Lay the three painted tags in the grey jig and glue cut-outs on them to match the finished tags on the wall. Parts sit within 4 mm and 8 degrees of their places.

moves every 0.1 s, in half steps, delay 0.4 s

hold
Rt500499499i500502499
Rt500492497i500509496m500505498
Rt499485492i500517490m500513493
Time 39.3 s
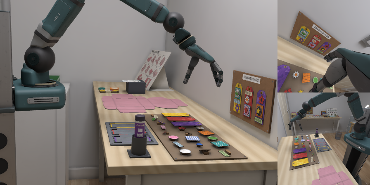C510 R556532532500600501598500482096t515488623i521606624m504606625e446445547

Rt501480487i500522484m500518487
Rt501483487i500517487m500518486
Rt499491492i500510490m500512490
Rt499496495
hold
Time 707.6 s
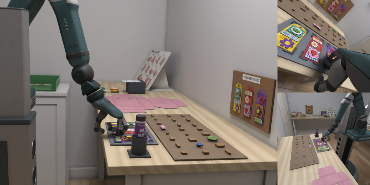C510 R475581514492600501598508483025t517519606i516574608m507543574e418444520

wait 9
R501502498
hold
hold
hold
hold
Ri499501500
hold
hold
hold
R501500498
Ri499501501
hold
hold
hold
R500502500500502500500
hold
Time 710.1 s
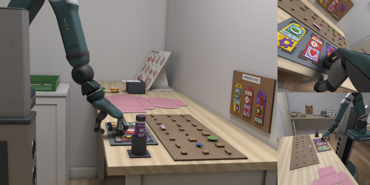C510 R475581514492600501598508483025t517519606i516574607m507543574e418444520

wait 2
R499500502499498502500
R499496504
R499492502500500500500
hold
Ri500499500
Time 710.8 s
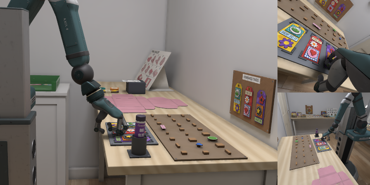C510 R475581514492600502598508482025t517519606i516574607m507543574e418444520

hold
hold
R500502500
R500506500
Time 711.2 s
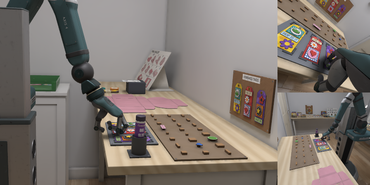C510 R475579514492600501598508483025t517519606i516575608m507543574e416443520

R500506500
R500504500
hold
Ri500501500
hold
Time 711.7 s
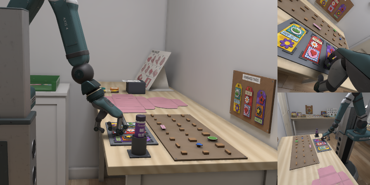C510 R475580514491600501598509483025t517519606i516574608m507543574e417444520

hold
Ri500501500
hold
hold
hold
R501502498
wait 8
R501500498
hold
hold
hold
hold
Ri499501501
hold
hold
hold
R501502498
hold
hold
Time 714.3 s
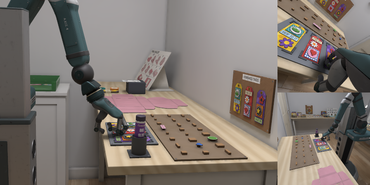C510 R475580513492600501598508483025t517519606i516574607m507543574e418444520

hold
hold
hold
hold
R499502497
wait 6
R500498500
R499494502
R499488502
R499480502
R499474508500498500500i500499499
R497474518500496500500
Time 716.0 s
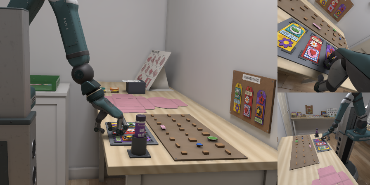C510 R475580513492600501598508483025t517519606i516575608m507543574e417444520

R493484540500490500500
R489496562500482500500
R487502579500478500500
R486504589500476500500
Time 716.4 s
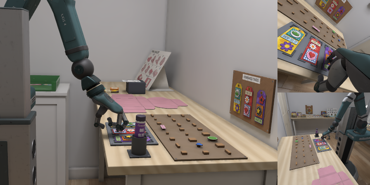C510 R475576515492600501598508484025t517519606i516575608m507543574e413441521

R486504587500476500500
R489502579500478500500
R491502563502482501500
R493502547502488501500
